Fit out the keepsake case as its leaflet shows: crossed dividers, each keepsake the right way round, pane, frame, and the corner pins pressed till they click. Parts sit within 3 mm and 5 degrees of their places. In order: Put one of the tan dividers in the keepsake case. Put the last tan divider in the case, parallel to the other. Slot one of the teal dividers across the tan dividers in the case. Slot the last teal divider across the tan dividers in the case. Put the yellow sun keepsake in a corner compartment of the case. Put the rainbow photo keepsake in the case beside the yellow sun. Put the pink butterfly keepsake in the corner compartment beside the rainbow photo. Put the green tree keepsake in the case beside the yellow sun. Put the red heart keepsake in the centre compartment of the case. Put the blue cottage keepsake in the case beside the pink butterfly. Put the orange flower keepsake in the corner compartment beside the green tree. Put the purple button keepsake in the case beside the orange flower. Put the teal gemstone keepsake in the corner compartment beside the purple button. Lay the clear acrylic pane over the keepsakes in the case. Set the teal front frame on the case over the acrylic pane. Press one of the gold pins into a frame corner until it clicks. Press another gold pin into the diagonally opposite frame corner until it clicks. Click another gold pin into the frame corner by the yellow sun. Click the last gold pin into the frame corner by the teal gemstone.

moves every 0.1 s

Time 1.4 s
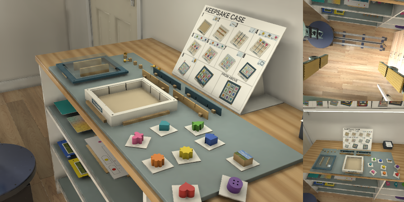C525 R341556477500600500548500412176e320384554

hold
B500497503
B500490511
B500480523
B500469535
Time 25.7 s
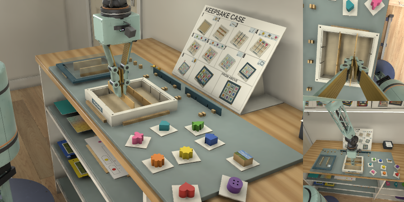C525 R475619525501600500413501451002e421430538

hold
hold
R500506500
R500512500
R500515500
R500512500
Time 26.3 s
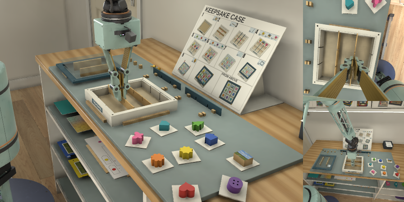C525 R475623525500600500413500451002e425432538

R500507500
hold
hold
hold
hold
R500501500500500500510
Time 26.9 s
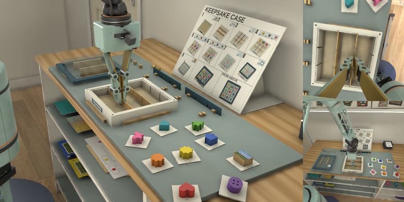C525 R475625525501600500413501451002e426433537

R500501500500500500508
hold
hold
R501492500500500500514
R501479500
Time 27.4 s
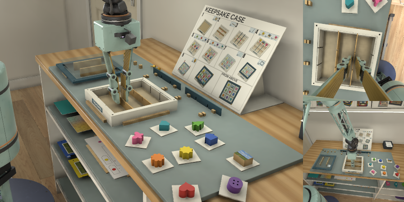C525 R475623525501600500413501451016e425433537

R503471500
R508472501
R520481502
R535490502
R547498502
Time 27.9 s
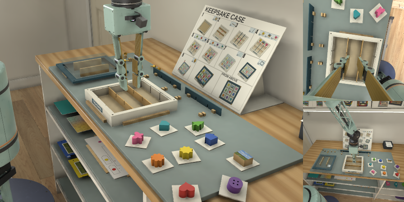C525 R486612526501600500413501451030e419429540

R553500503
R555500504
R556501504
R555501504
R556500504
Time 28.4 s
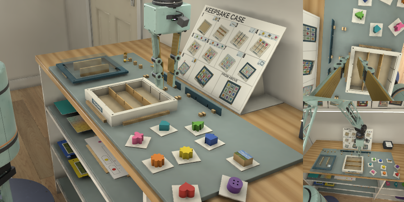C525 R514612528499600500413499451030e435439542

R556500504
R555501503
R549502503
R541504503
R529508502
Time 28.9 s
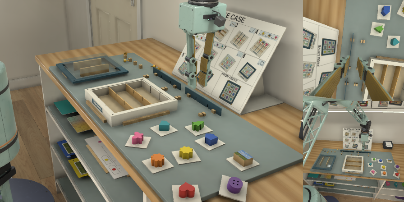C525 R537612529498600500413499451030e450451543

R516513501
R507513500
hold
hold
hold
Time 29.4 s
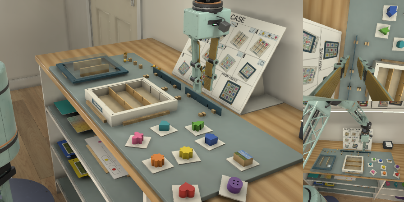C525 R542616530500600500413500451030e453455542

hold
R500511499500500500484
R499522499
R499526499
R499519499500500499500
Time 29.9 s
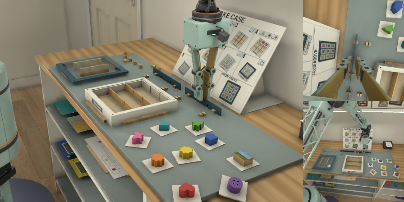C525 R542624529500600500413500451014e456458542

R500509500
hold
R500500500
R500500500500500500486
hold
